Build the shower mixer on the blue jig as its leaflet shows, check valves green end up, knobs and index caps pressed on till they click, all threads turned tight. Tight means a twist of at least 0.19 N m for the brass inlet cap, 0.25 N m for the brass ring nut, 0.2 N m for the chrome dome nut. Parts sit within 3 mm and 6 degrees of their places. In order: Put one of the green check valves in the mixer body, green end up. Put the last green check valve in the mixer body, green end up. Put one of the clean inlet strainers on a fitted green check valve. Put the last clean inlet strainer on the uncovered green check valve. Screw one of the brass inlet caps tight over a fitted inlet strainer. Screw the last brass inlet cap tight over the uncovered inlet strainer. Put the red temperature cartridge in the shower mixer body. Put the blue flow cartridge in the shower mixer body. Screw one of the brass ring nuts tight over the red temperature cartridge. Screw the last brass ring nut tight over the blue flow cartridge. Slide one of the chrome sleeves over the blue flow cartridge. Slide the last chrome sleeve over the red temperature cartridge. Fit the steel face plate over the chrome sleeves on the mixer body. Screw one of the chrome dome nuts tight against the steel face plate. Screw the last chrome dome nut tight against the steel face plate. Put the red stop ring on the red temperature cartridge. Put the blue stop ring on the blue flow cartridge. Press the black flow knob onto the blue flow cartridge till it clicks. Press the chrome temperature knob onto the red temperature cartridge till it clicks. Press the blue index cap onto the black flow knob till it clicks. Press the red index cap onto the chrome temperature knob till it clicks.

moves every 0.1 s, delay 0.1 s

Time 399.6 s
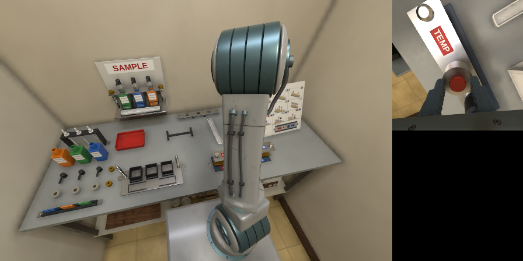C549 R554648356500600500518500598037e521526306 E488549

R502475487
R504472480
R505474476
R504482480
R503490487
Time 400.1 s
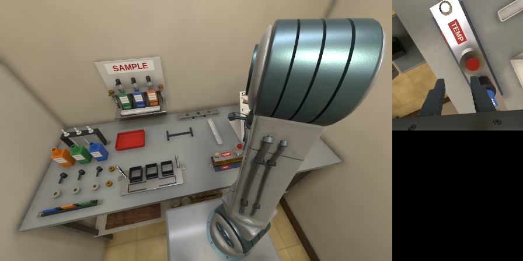C549 R556636347500600501518499598037e528521287 E488549

R501496495
hold
hold
R500500500
hold
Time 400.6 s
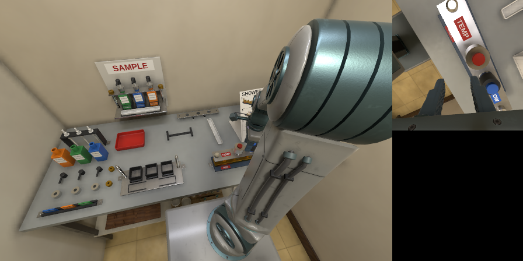C549 R556634345500600500518500598037e533520281 E488549

hold
hold
hold
hold
hold
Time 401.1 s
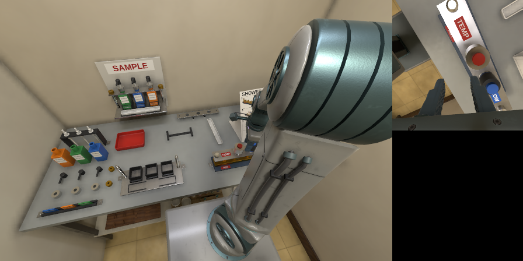C549 R556634345500600500518500598037e533520281 E488549

hold
hold
hold
hold
hold
